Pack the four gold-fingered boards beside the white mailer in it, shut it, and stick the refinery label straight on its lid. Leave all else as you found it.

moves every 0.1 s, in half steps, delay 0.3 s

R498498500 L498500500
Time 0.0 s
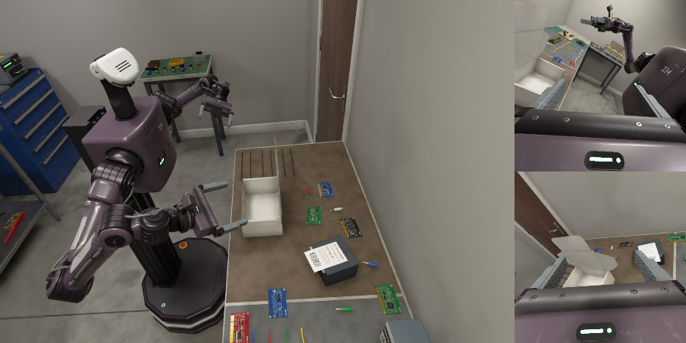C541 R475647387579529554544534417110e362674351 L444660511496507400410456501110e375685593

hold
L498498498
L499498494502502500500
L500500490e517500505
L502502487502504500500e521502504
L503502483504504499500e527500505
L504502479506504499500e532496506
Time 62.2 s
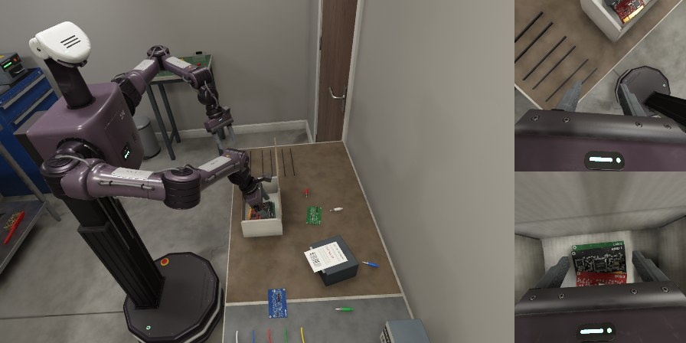C541 R492727450542591500500500400102e440630386 L454689509525593471425500434060e383616580

R499410494500498500493 L569478466518528507500
R495408483498490502500 L571476466520530506493
R490414467495482505500e493444467 L569476466520528506500
R487432454493474507493 L568476464520528506495e587448405
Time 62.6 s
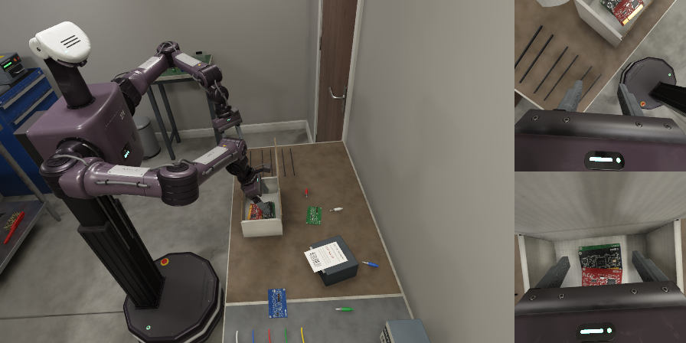C541 R492711449542591500501500400102e441622383 L466685504516596478414502448057e403609571

R488450447491470508500 L568476464520530506500e576438391
R487460443492468510493 L571474466520530506495e567440377
R489460443492466510500 L573474467520530506500e560456368
R489460443491466508493 L573476467520530506496
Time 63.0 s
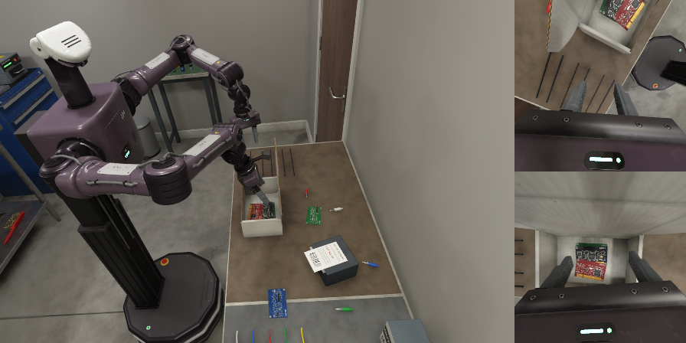C541 R490696440537593503519495402091e438612372 L482681497506599490405503469045e422597551

R487462443492468510500 L567478468520528506494
R488464447492468510493 L554482475515522503500e529504370
R490466451491468508500e481470477 L537486482511516502500e512506398
R494468458491468508493e484460491 L517488493
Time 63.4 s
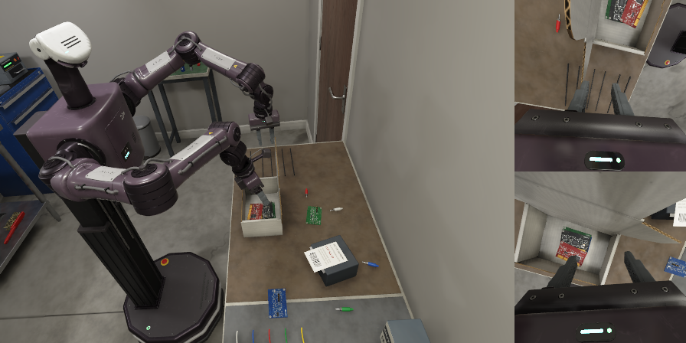C541 R488687428529595506544492411077e432606361 L499676490499600504400500492034e433591521

R497470466490468510500e488460502 L502494500
R503474473490468510493e496472509 L497500507500500498500
R508478478491468508500e503480518
R513484481491468508493e505476526
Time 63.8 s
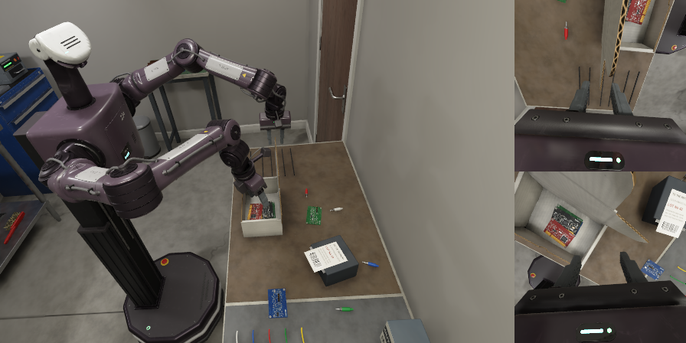C541 R488680417521598506566490425063e428598357 L504673486499600509400499499034e435591508

R515486485492466510500e509472537
R518488490492466510493e515480544
R522490496491468508500e518488549
R524494499489468508493 L494500503
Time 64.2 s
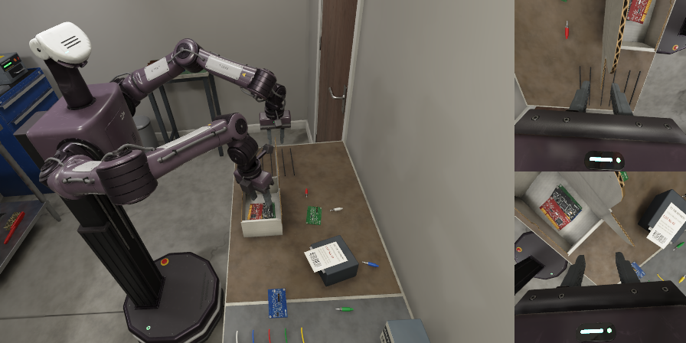C541 R491676413513599504583491445049e428592361 L505674487499600509400499499034e435591509

R525494501489468508500
R525496501491468508500
R524496499491466508500
R524496497491468508500
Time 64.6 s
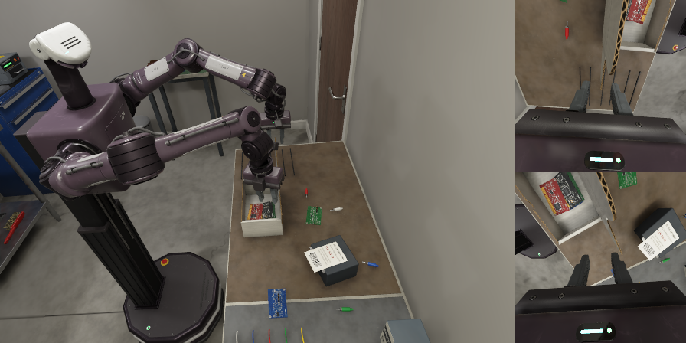C541 R497675412506600499595494468035e431590372 L505674487499600509400499499034e435591509

R524494499491470508500
R518494500493476505500
R511496502496484503500
R502498500498492502500
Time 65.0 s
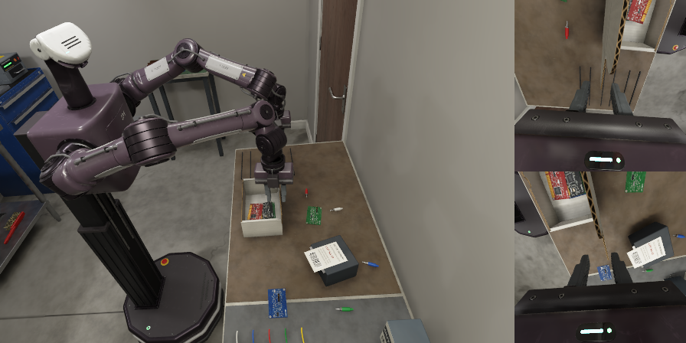C541 R503674412500600493600499492035e435590385 L505674487499600509400499499034e435591509

hold
hold
hold
hold
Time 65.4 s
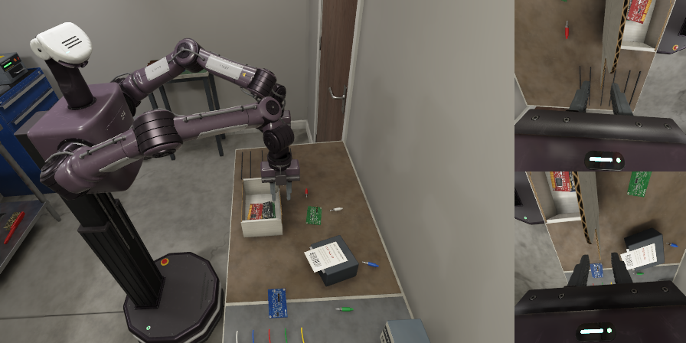C541 R505674412499600491600501500035e436591391 L505674487499600509400499499034e435591509

hold
R494500501 L492500502
hold
hold
hold
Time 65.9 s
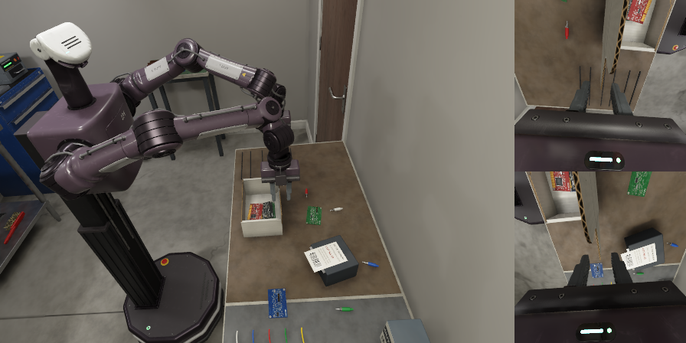C541 R505674412499600491600501500035e436591390 L504674487499600509400499499034e435591509

R494516499500500500497 L494516503
R493532497500500500496 L495532505500500500497
R495542497 L495542505
R497542494 L495542505
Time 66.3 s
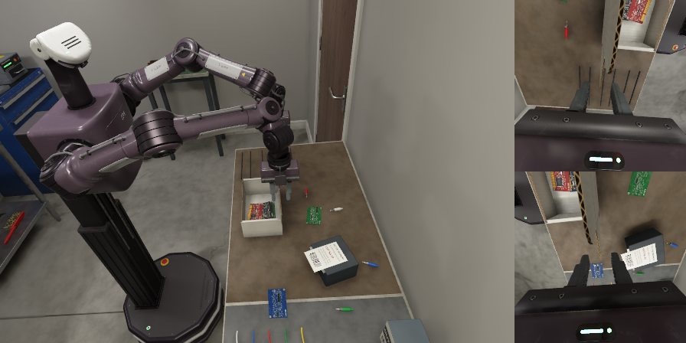C541 R505675412499600491600501500035e436591390 L504675487499600509400499499034e435591510

R495538497 L494538503
R493526497500502498496 L494528503
R487514498500510498500 L490514500500490500500
R484502499500522498496 L484502499500478498496
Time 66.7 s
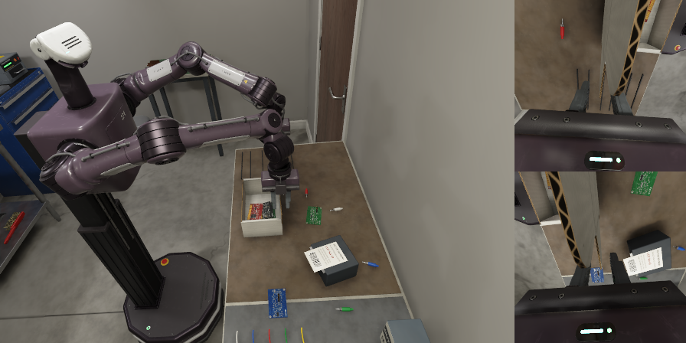C541 R505685412499600491600501500031e437596388 L504684488499600509400499499034e436596512

R482498502500530500500 L482498500500470498500
R480498504500532498496 L480498500500466498496
R480498504502534498500 L479500498500466498500
R478500504501534496496 L479500496500466498496
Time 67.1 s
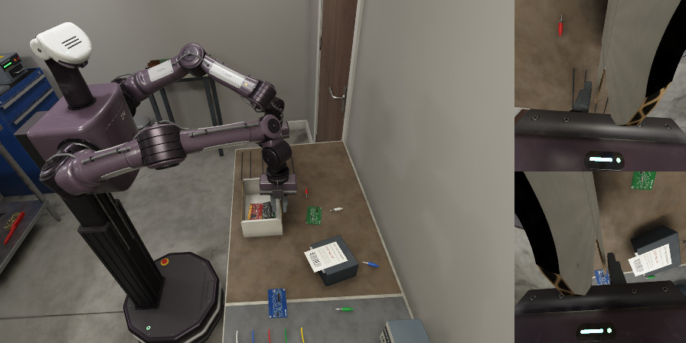C541 R502686412498600491599501486023e437597386 L502686488499600508401500485027e437597514

R476500505501534496500 L476500494499466496500
R476500505501534496496 L476500494499466496496
R477500507501534496500 L478500494499466494500
R479502508501534496497e498500492 L478500492499466494496e498498511
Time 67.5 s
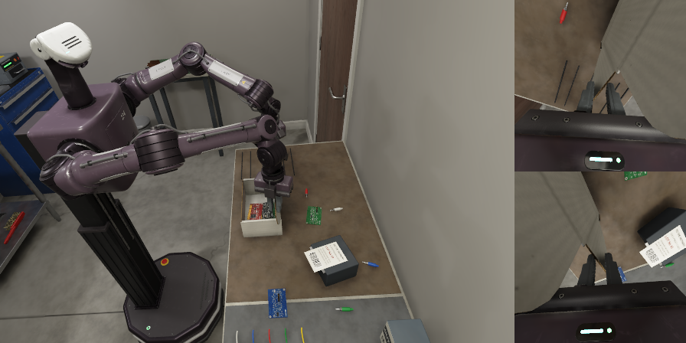C541 R498687413499600492592498460015e437597380 L498687487499600508409502460019e436597519

R480502510501534494500e497494494 L478502492499466494500e497492507
R480504510503534493497e498498490 L480502490496466493497e498498509
R482504514505534493500 L481504485496466493500
R483504509503536493497 L484504489497466494497
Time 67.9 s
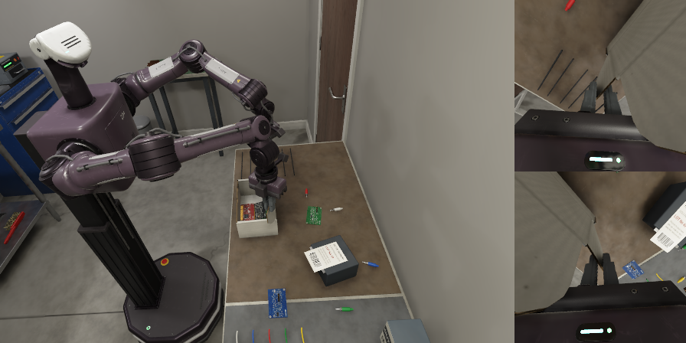C541 R494687414501600493578494438008e435596376 L494687486501600507422506437011e435596523

R483504509503536493500 L483504487495466495500
R483504507503534493500 L484504491496464493500
R485506509505534493505 L486504491496466493497
R485506509504536491500 L486506489495466493500
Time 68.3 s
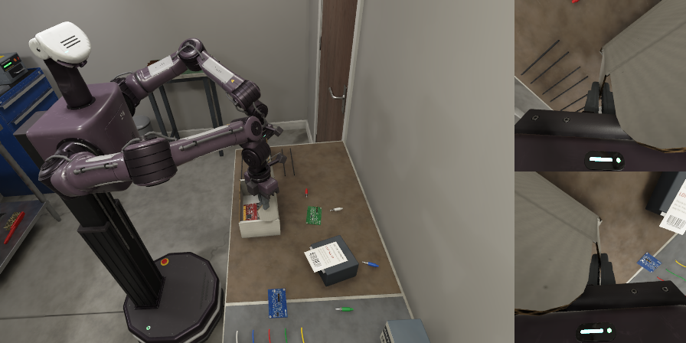C541 R491688417505600495559493420002e435597372 L490688483505600505441507419004e434597527

R485508509504536491500 L486506491494466491500
R485508509504534491500 L486506489494466491500
R486508511504534491500 L486508489492466491500
R486508511506534491500 L486508489492466489505
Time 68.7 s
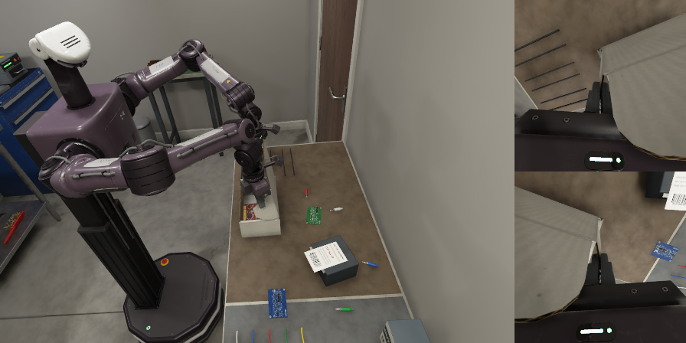C541 R488689420511599498537494407002e434599368 L487689480510599503464507407002e433599531

R486510513508532488500 L485510487491468487500
R484514511507530486500 L483514487491472485500
R482518510506524480500 L482518489492476481500
R479522506504516477500 L480524492493484477500
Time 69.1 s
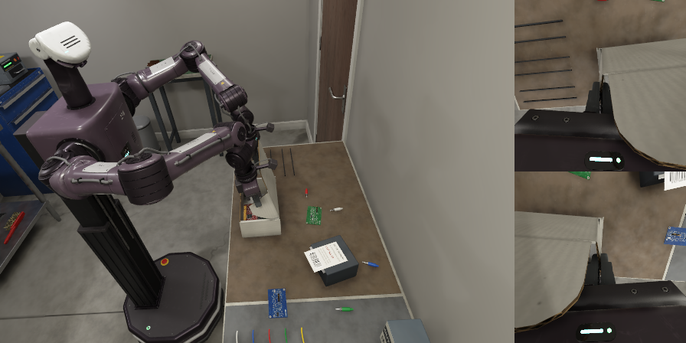C541 R485690423519598500512497401002e433602364 L485690477519598502489504401002e433601535

R478526504503510473500 L479528496495492473500
R478530502500504471500 L479532498498496470500
R482532502499500472500 L480534500498498470500
R484532501499500472500 L482536500498500470500
